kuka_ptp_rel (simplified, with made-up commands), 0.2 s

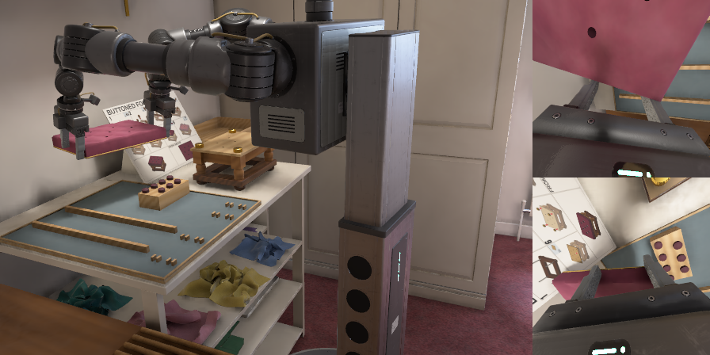R joints 102 -7 -116 53 -70 13 69, 677 -38 211, 24 -4 -97, -96 12 -24, 75. L joints 98 20 -105 55 -72 7 29, 717 260 212, 24 -3 -97, -96 14 -24, 75. Torso joints 776. Base. Camera -512 1032 575, 54 -77 -33, -82 -57 -3

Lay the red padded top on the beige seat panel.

R: PTP_REL {A1 -0.01, A2 0.17, A3 0.04, A4 0.15, A5 0.06, A6 -0.05, A7 -0.01}
L: PTP_REL {A1 0.01, A2 -0.16, A3 -0.03, A4 -0.11, A5 -0.04, A6 0.00, A7 0.04}
SET_base({forward 0.0, left 0.0, turn_left -0.29})
